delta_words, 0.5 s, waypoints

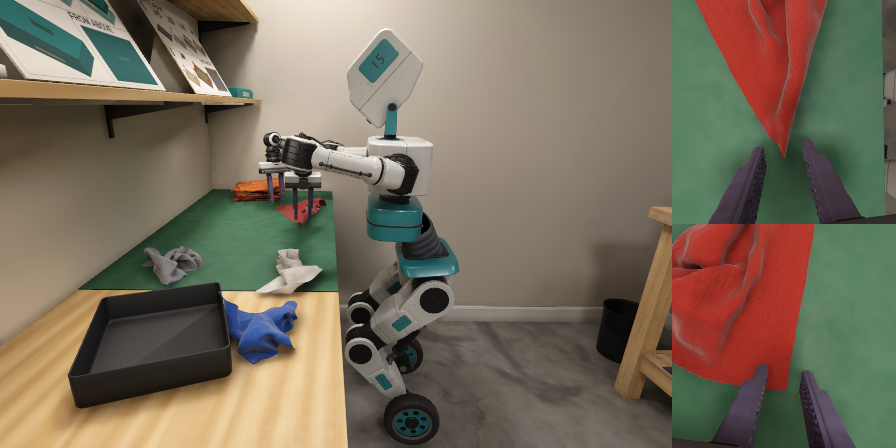R -249 402 1578, 8 99 -13, -88 0 -48, 35. L -116 399 1337, -2 99 15, 99 0 15, 39. Base. Camera 443, 1 31 95, 100 -2 0

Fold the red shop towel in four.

R left 3 down 23 away 6 tipaway 0 L down 26 away 4 close 4 B500500500
